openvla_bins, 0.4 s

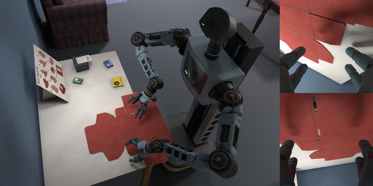R -32 101 1368, -58 71 40, 33 66 -67, 112, tips 19 -66 132, 19 66 131, -19 66 131, -19 -66 131. L -47 323 1209, -69 30 66, 25 95 -16, 71, tips 19 42 131, 19 -45 131, -19 -45 131, -19 45 131. Base. Camera 1839, 5 -62 -79

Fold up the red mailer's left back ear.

193 150 125 148 123 133 255 128 128 128 128 128 128 128 128 128 128 128 128 114 143 117 179 132 141 121 128 125 128 128 133 128 128 133 128 128 123 128 128 128 128
